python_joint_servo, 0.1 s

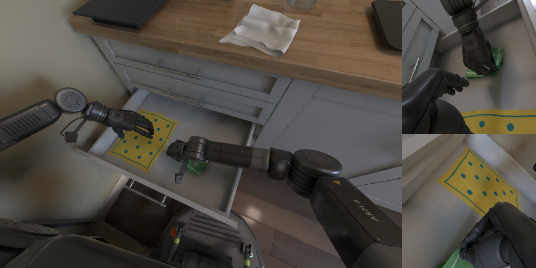R joints 69 -1 -95 84 43 -47 15, 379 206 522, 0 0 -100, 21 98 0, 0, tips 13 37 125, 17 49 125, 4 49 126, -12 47 121, -28 49 110. L joints 10 83 -10 109 113 -58 -69, 400 362 652, 0 0 -100, -25 97 0, 96, tips 16 11 123, 21 -104 125, 4 -104 126, -13 -105 122, -28 -103 103. Torso joints 110. Base. Head 14 46. Camera 210 23 1154, 44 17 -88, 23 -97 -7
right.servo_j([1.199, -0.013, -1.654, 1.473, 0.747, -0.824, 0.269])
right.gripper.move(0.000)
right.move_thumb(0.013, 0.037, 0.125)
right.move_index(0.017, 0.049, 0.125)
right.move_middle(0.004, 0.049, 0.126)
right.move_ring(-0.012, 0.047, 0.121)
right.move_little(-0.028, 0.049, 0.110)
left.servo_j([0.169, 1.454, -0.173, 1.894, 1.981, -1.020, -1.210])
left.gripper.move(0.096)
left.move_thumb(0.016, 0.011, 0.123)
left.move_index(0.021, -0.104, 0.125)
left.move_middle(0.004, -0.104, 0.126)
left.move_ring(-0.013, -0.105, 0.122)
left.move_little(-0.028, -0.103, 0.103)
torso.move(0.110)
base.move(0.000, 0.000, 0.000)
head.move(0.244, 0.804)

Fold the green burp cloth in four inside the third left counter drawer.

right.servo_j([1.204, -0.011, -1.649, 1.483, 0.751, -0.834, 0.273])
right.move_thumb(0.018, 0.062, 0.115)
right.move_index(0.019, 0.036, 0.120)
right.move_middle(0.005, 0.042, 0.122)
right.move_little(-0.028, 0.050, 0.110)
left.move_thumb(0.015, 0.011, 0.124)
left.move_middle(0.004, -0.103, 0.126)
left.move_little(-0.027, -0.103, 0.103)
